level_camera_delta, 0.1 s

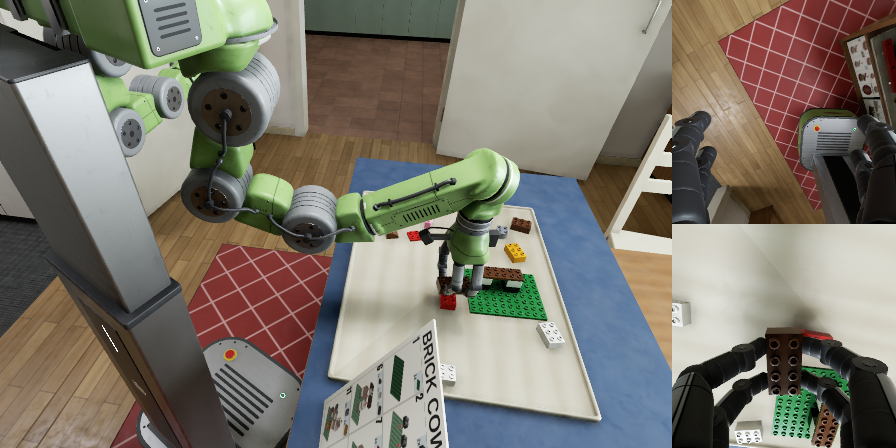R 245 618 549, -1 100 0, -3 0 100, 25, tips 19 -20 145, 18 21 146, -18 20 146, -18 -20 146. L -349 583 1235, 0 100 0, 81 0 -59, 126, tips 18 74 147, 18 -74 147, -18 -74 147, -18 74 147. Base. Camera 1580, 1 65 76, 100 -1 0

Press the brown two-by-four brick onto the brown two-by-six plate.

R548495530500508499485t500531483i500457474m500456473r500543473 L500500500 B500500500
